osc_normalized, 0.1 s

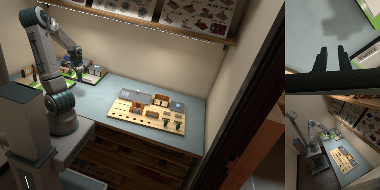R 461 146 133, 15 -5 -99, 61 79 5, 21. Base. Camera -572 -520 854, 82 17 -55, 29 -94 15

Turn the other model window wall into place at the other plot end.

[-0.007, -0.150, -0.012, 0.021, 0.012, -0.066, 0.62, 0.000, 0.000, 0.000]
